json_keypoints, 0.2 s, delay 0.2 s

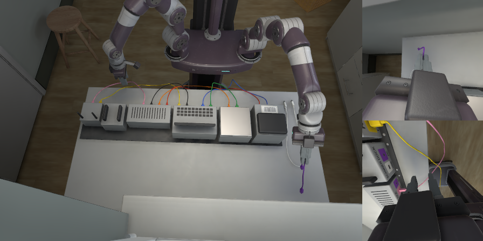R 247 -436 117, 0 -1 -100, -100 -8 0, 30. L 662 312 265, 63 13 -77, -14 -95 -28, 3. Base. Camera 914 -105 1139, -41 -4 -91, -5 100 -2
{"right": {"points": [246.9, -435.3, 237.3, 272.3, -433.9, 117.3, 222.2, -438.1, 117.2]}, "left": {"points": [586.7, 296.3, 356.7, 660.4, 301.4, 261.4, 663.5, 322.9, 267.7]}, "base": [0.0, 0.0, 0.000]}

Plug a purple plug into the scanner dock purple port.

{"right": {"points": [246.7, -435.2, 237.3, 272.3, -433.7, 117.4, 222.2, -437.9, 117.3]}, "left": {"points": [552.6, 256.1, 442.6, 637.0, 258.8, 356.7, 640.8, 277.6, 363.4]}, "base": [0.3, 0.0, 0.000]}
